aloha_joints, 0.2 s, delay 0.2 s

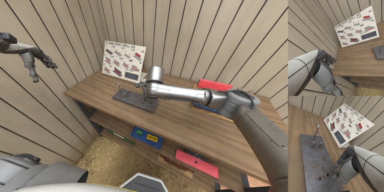R joints 74 23 -70 108 43 -80 69, 600 128 74, -1 0 -100, 88 48 0, 0, tips 17 39 133, 18 59 135, 7 48 68, -11 47 60. L joints -10 81 49 130 78 -102 46, 415 562 284, 0 0 -100, -94 -35 0, 104, tips 9 10 133, 25 -112 135, 6 -113 135, -11 -113 131. Torso joints 663. Base. Camera 134 23 515, 70 17 -69, 24 -97 0
[-0.181, 1.411, 0.857, 2.265, 1.365, -1.774, 0.795, 1.00, 0.009, 0.010, 0.133, 0.025, -0.112, 0.135, 0.006, -0.113, 0.135, -0.011, -0.113, 0.131, 1.284, 0.410, -1.229, 1.883, 0.748, -1.395, 1.208, 0.00, 0.017, 0.039, 0.133, 0.018, 0.059, 0.135, 0.007, 0.048, 0.068, -0.011, 0.047, 0.060, 0.663, 0.000, 0.000, 0.000]

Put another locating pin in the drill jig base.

[-0.181, 1.411, 0.857, 2.265, 1.365, -1.774, 0.795, 1.00, 0.009, 0.010, 0.133, 0.025, -0.112, 0.135, 0.006, -0.113, 0.135, -0.011, -0.113, 0.131, 1.280, 0.402, -1.241, 1.880, 0.728, -1.396, 1.212, 0.00, 0.016, 0.052, 0.130, 0.019, 0.047, 0.131, 0.007, 0.048, 0.068, -0.011, 0.046, 0.061, 0.663, 0.000, 0.000, 0.000]
